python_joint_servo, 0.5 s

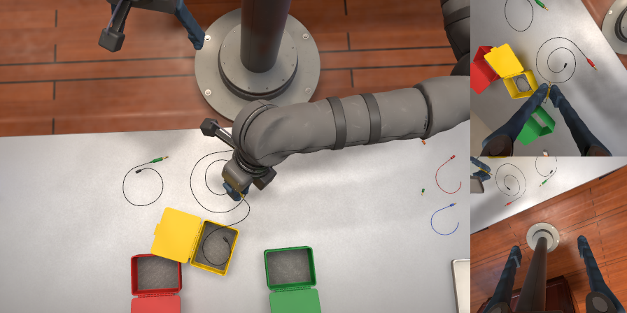R joints 110 38 -93 121 -107 110 -139, 400 -115 261, 0 0 -100, 11 -99 0, 124. L joints 80 30 -87 96 -141 93 -81, 606 88 93, 29 -8 -95, -82 49 -29, 5. Camera 670 102 929, -15 -5 -99, -28 96 0
right.servo_j([1.918, 0.663, -1.617, 2.119, -1.866, 1.912, -2.419])
right.gripper.move(0.124)
left.servo_j([1.395, 0.523, -1.511, 1.673, -2.457, 1.631, -1.409])
left.gripper.move(0.005)

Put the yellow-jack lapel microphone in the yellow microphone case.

left.servo_j([1.394, 0.267, -1.506, 1.076, -2.330, 1.469, -1.747])
left.gripper.move(0.000)
